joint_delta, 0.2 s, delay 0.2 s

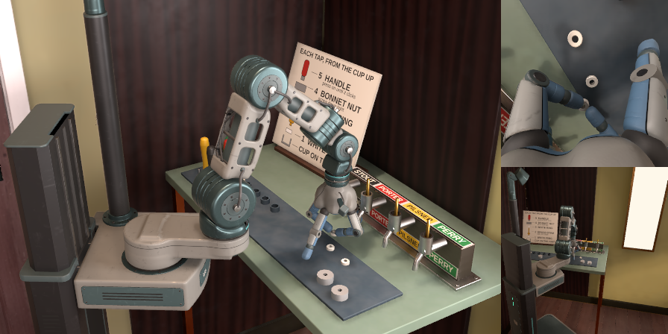R joints 2 -35 13 127 1 42 -111, 481 150 20, -1 -3 -100, -79 61 0, 12, tips 0 -15 126, 114 0 147, 0 15 126, -113 0 147. Torso joints 559. Base. Camera 382 -1356 1011, -6 88 -46, 100 6 -2

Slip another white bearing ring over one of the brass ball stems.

R490506398436487652527497t500501500i493500505m500497499r507500504 B500500500
